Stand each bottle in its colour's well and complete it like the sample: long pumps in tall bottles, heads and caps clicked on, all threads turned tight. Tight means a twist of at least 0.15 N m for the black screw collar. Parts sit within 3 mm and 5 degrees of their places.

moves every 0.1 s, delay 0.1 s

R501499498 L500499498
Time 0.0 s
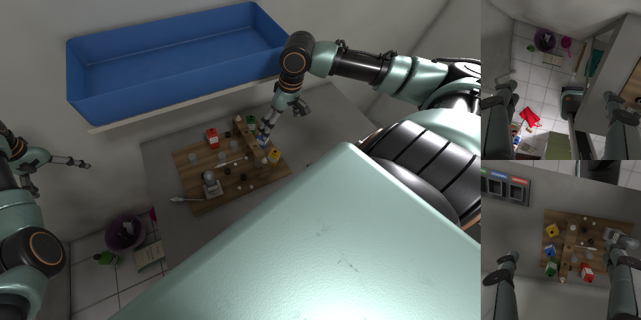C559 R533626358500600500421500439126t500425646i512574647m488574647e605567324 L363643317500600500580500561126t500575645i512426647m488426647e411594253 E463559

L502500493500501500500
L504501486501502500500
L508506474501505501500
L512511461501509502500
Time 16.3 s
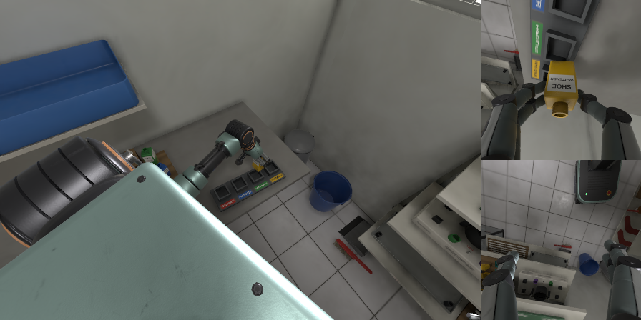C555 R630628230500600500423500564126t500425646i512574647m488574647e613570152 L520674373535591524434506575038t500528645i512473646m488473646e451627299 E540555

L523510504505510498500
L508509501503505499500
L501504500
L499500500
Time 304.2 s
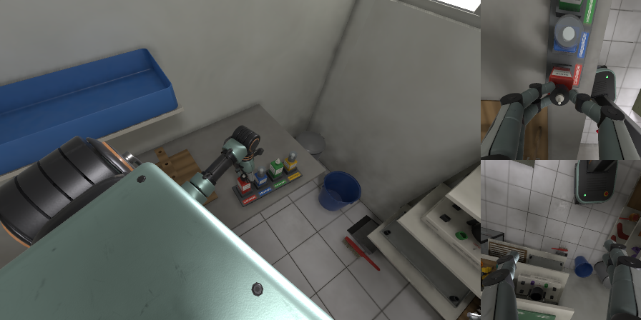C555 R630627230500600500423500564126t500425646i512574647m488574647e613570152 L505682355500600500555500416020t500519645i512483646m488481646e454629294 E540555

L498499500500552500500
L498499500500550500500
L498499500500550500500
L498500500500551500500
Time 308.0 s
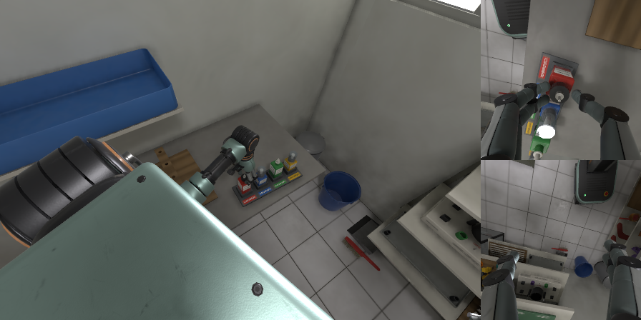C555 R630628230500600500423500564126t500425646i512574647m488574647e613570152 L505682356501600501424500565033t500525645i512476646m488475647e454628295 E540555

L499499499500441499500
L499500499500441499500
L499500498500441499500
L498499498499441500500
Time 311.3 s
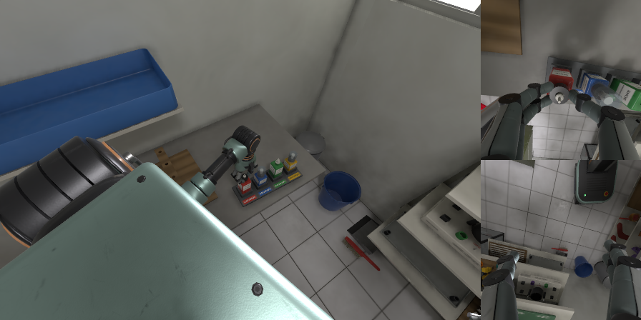C555 R630628230500600500423500564126t500425646i512574647m488574647e613570152 L505683356500600501583500555021t500519645i512481646m488481646e455629294 E540555

L499499499500557500500
L499500499500559500500t500488495i500509497m500512496
L498500498500558500500t500486495i500511497m500513496
L498499499500558499500t500484494i500512496m500514495
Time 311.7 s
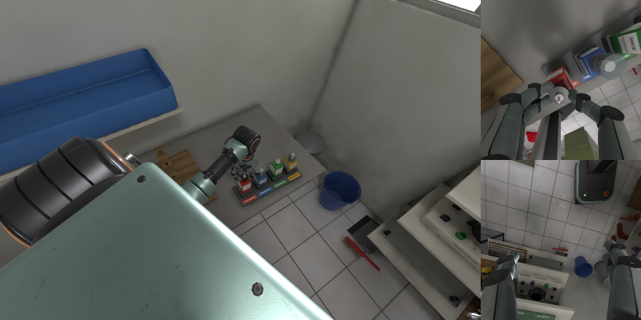C555 R630627230500600500423500564126t500425646i512574647m488574647e613570152 L505683356500600500598500481021t500519645i512481646m488481646e455629294 E540555

L498499499500558499500
L498500499500559500500
L498500499500560500500
L498499499500558500500
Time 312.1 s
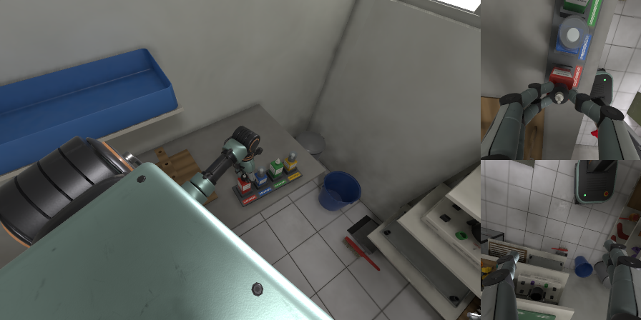C555 R630627230500600500423500564126t500425646i512574647m488574647e613570152 L505683356500600500551500414020t500519645i512482646m488481646e454629294 E540555

L498499500500558500500
L498500500500557500500
L498500500500559500500
L497500500500558500500
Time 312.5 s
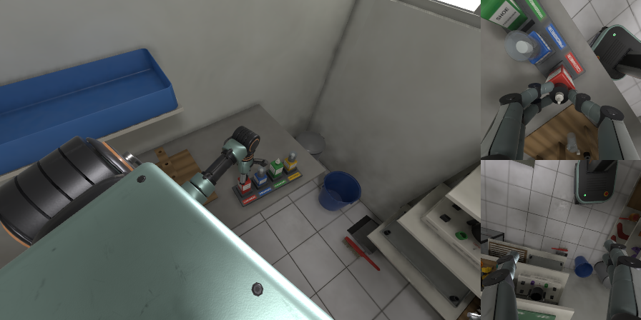C555 R630628230500600500423500564126t500425646i512574647m488574647e613570152 L505683356500600500471500404020t500519645i512482646m488481646e454629294 E540555

L498499501500558500500
L498499501500559500500
L498500501500559500500
L498500500500559500500
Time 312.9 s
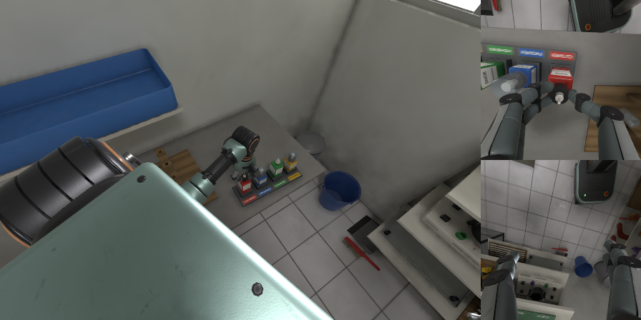C555 R630628230500600500423500564126t500425646i512574647m488574647e613570152 L504683356500600500410500457020t500519645i512482646m488481646e454628294 E540555

L499499500500558500500
L499499500500559500500
L500500501500559500500
L500500501500559500500
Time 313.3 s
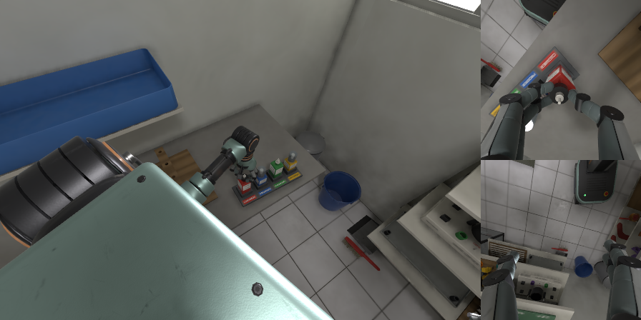C555 R630628230500600500423500564126t500425646i512574647m488574647e613570152 L504683356500600500404500529020t500519645i512482646m488481646e454628295 E540555

L500499501500558500500
L499499500500558500500
L500500500500558500500
L500500500500558500500
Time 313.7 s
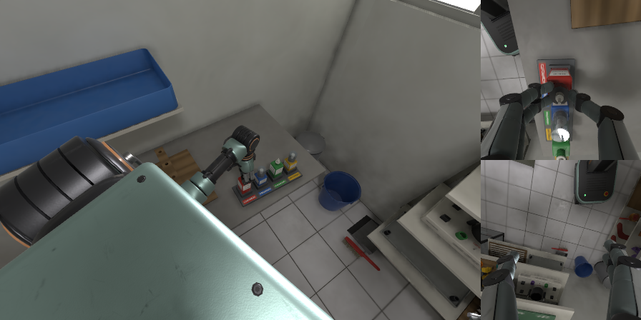C555 R630628230500600500423500564126t500425646i512574647m488574647e613570152 L505683357500600500458500591020t500519645i512482646m488481646e454628295 E540555

L500499500500559499500
L499499499500546499500
L499499499500523500500
Lt500487495i500509497m500512496
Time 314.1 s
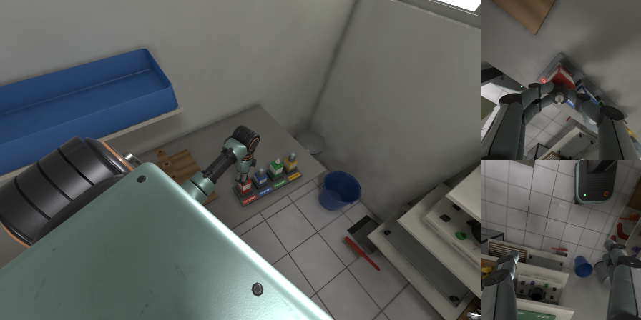C555 R630628230500600500423500564126t500425646i512574647m488574647e613570152 L505683357500600500538500593020t500519645i512482646m488481646e454628295 E540555

L499499500500501500500t500490497i500507498m500510497
hold
hold
Lt500489496
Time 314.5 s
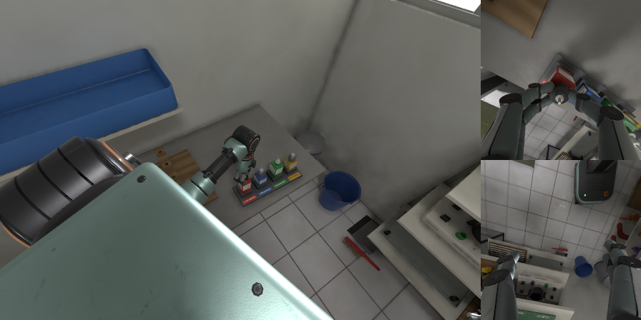C555 R630628230500600500423500564126t500425646i512574647m488574647e613570152 L505683356500600500549500587021t500519645i512482646m488481647e455628295 E540555

Lt500494498i500504499m500505499
L499500499500501500500t500500499i500501500m500501500
Lt500502500i500499500m500499500
L499500500500500500500t500503500i500497500m500497500
L498499500500486500500t500503500i500496500m500496500
L498499500500464500500t500503500i500496500m500496500
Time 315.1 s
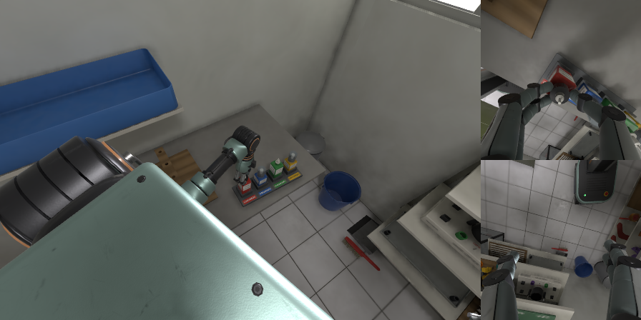C555 R630628230500600500423500564126t500425646i512574647m488574647e613570152 L505683356500600500548500588026t500522645i512479646m488479647e455628295 E540555

L498499500500447500500
L498500500500442499500t500502500i500498500
L498500500500441499500
L498499499500442500500i500499500
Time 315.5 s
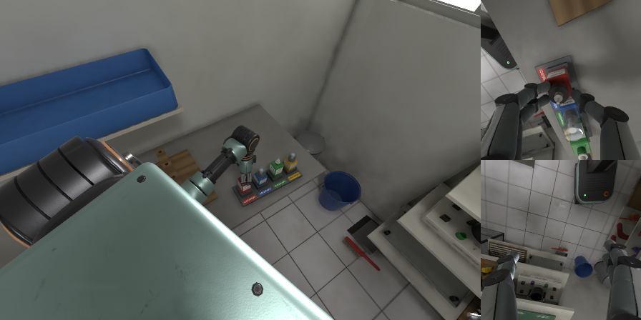C555 R630628230500600500423500564126t500425646i512574647m488574647e613570152 L505683356501600500477500597032t500525645i512476646m488476647e454628295 E540555

L498499499500440500500
L499499499500441500500
L499499499500442500500
L499499499500441500500
